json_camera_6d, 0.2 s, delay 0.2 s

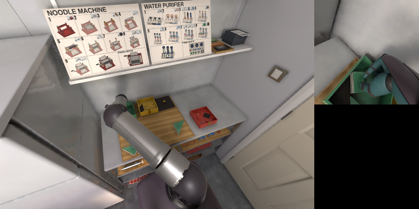R -314 44 1038, 0 68 73, -53 -62 58, 1, tips 15 35 125, 16 58 125, 7 44 69, -10 41 61, -21 40 55. Base. Camera 1697, 0 -67 -74
{"arm": {"position": [-0.314, 0.044, 1.038], "rotation": [-0.848, 0.388, -0.362, -0.530, -0.621, 0.578], "gripper": 0.001, "thumb": [0.015, 0.035, 0.125], "index": [0.016, 0.058, 0.125], "middle": [0.007, 0.044, 0.069], "ring": [-0.010, 0.041, 0.061], "little": [-0.021, 0.040, 0.055]}, "base": [0.000, 0.000, 0.000]}

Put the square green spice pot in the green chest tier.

{"arm": {"position": [-0.314, 0.060, 1.052], "rotation": [-0.848, 0.388, -0.362, -0.531, -0.622, 0.576], "gripper": 0.000, "thumb": [0.016, 0.040, 0.124], "index": [0.016, 0.055, 0.124], "middle": [0.007, 0.044, 0.069], "ring": [-0.010, 0.041, 0.061], "little": [-0.021, 0.040, 0.056]}, "base": [0.000, 0.000, 0.000]}
